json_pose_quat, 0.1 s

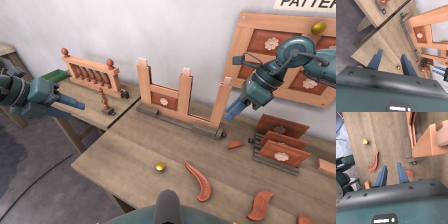R 449 -192 193, 5 40 -91, 90 -41 -14, 27. L 448 288 204, 43 -44 -79, 12 -84 53, 51. Base. Head 0 42. Camera 113 0 501, 74 0 -67, 0 -100 0
{"right": {"position": [0.449, -0.192, 0.193], "rotation": [0.163, -0.831, -0.516, -0.130], "gripper": 0.027}, "left": {"position": [0.448, 0.288, 0.204], "rotation": [0.259, 0.938, 0.120, 0.199], "gripper": 0.051}, "base": [0.000, 0.000, 0.000], "head": [0.000, 0.733]}

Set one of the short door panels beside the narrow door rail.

{"right": {"position": [0.437, -0.256, 0.182], "rotation": [0.146, -0.838, -0.508, -0.132]}, "left": {"position": [0.448, 0.288, 0.205], "rotation": [0.258, 0.938, 0.120, 0.199]}, "head": [0.001, 0.731]}
